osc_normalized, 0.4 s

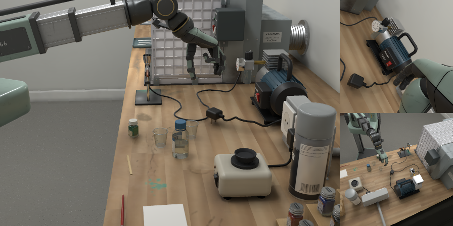R 636 380 1084, 20 -13 -97, 65 76 3, 65, tips 15 7 125, 24 87 125, 6 87 126, -10 40 66. Camera 1004 -724 1442, -37 85 -39, 92 40 -1

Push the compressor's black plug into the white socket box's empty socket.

[-0.009, 0.396, -0.382, -0.083, -0.050, 0.324, -0.37, 0.000, 0.000, 0.000, 0.000, 0.000, 0.000, 0.000, 0.000, 0.000, 0.000, 0.000, 0.000]
